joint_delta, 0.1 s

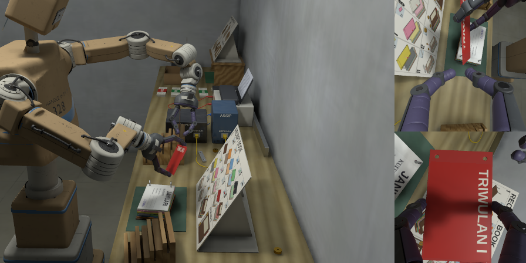R joints 64 16 -86 105 -32 -59 94, 465 32 187, 67 45 -59, 43 41 80, 101, tips 0 -62 146, 0 56 147. L joints 100 22 -109 56 -66 47 144, 483 162 236, -14 -54 -83, -96 -12 24, 14, tips 0 16 146, 0 -15 146. Torso joints 550. Base. Camera 510 -1379 859, 2 93 -37, 100 -1 2

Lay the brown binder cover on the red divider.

R469482585473350525624485t500503501i500495500 L529606511626493402489501t500501500i500500500 T501 B500500500
